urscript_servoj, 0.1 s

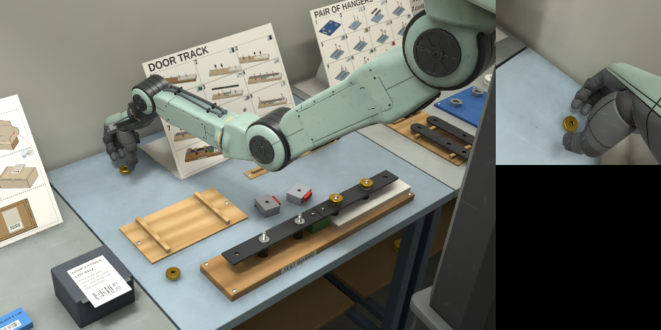R joints -22 39 52 -8 -55 14, 777 276 898, -1 0 -100, 98 18 -1, 42, tips 19 25 149, 30 87 150, 8 87 150, -13 48 79. Torso joints 736. Base. Camera -511 662 1812, 71 -41 -57, -48 -88 4
servoj([-0.3832, 0.6852, 0.8989, -0.1479, -0.9619, 0.2515])
rq_move(161)
set_thumb([0.019, 0.025, 0.149])
set_index([0.030, 0.087, 0.150])
set_middle([0.008, 0.087, 0.150])
set_ring([-0.013, 0.048, 0.079])
set_torso([0.736])
set_base([0.000, 0.000, 0.0000])

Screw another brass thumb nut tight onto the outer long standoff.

servoj([-0.3835, 0.6847, 0.8994, -0.1489, -0.9610, 0.2522])
rq_move(162)
set_thumb([0.020, 0.026, 0.148])
set_index([0.031, 0.086, 0.150])
set_middle([0.008, 0.086, 0.150])
